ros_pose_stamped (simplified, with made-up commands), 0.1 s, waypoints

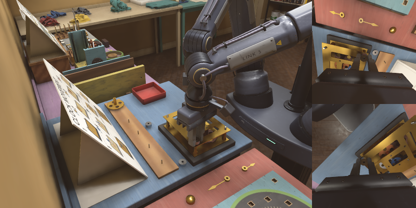R 387 -129 79, 0 0 -100, 57 82 0, 21. L 501 28 78, 0 0 -100, 98 18 0, 21. Base. Camera 835 442 553, -38 -74 -55, -87 48 -5
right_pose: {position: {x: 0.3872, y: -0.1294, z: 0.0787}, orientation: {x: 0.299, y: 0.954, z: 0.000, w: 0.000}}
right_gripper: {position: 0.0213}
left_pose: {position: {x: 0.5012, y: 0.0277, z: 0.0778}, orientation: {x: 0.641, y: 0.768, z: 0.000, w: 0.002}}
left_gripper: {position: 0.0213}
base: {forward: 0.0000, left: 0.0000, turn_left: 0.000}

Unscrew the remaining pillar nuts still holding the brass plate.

right_pose: {position: {x: 0.3874, y: -0.1298, z: 0.0785}, orientation: {x: -0.192, y: 0.981, z: 0.000, w: 0.000}}
right_gripper: {position: 0.0003}
left_pose: {position: {x: 0.5010, y: 0.0282, z: 0.0773}, orientation: {x: 0.196, y: 0.981, z: -0.003, w: -0.002}}
left_gripper: {position: 0.0003}
base: {forward: 0.0003, left: -0.0002, turn_left: -0.001}
